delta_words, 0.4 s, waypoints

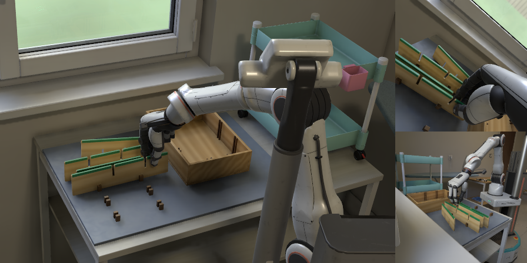R -33 1130 1579, 0 100 -1, -47 1 88, 0, tips 22 57 177, 34 78 178, 9 77 178, -14 60 80, -31 59 73. Base. Camera 1945, 5 54 84, 100 -9 0

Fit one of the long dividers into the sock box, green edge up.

R up 7 tipaway 0 open 1t502520493i498491496m499490495r500502499l500501499 B500500500
